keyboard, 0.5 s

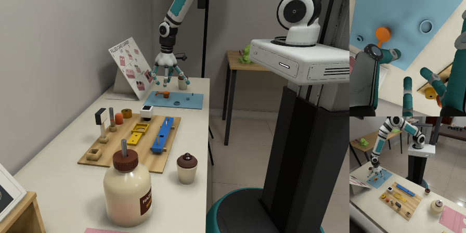R -46 400 1243, -7 100 4, -51 0 -86, 50, tips 0 -33 147, 113 -37 129, 19 27 147, -19 27 147, -110 -36 132. Base. Camera 519, 1 43 90, 100 -1 0

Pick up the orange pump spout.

> d4 f50 w68 k2 q11 l4
